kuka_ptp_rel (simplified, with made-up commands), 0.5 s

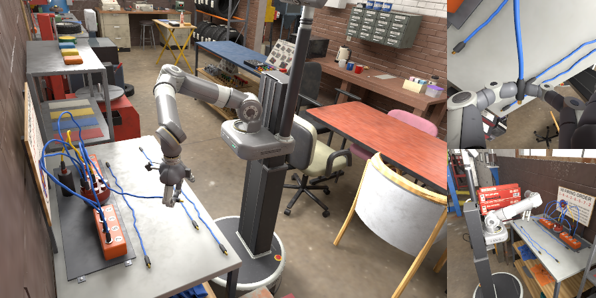R joints 18 68 82 102 140 -93 54, 513 303 145, -3 2 -100, -60 -80 1, 8, tips 0 -18 156, 30 125 156, 0 13 159, -30 126 155. Torso joints 845. Base. Camera 764 1181 904, -39 -77 -50, -91 41 7

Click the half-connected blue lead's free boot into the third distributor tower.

PTP_REL {A1 4.09, A2 -12.39, A3 5.50, A4 2.33, A5 -2.80, A6 -7.68, A7 -1.37}
GRIP(0.0)
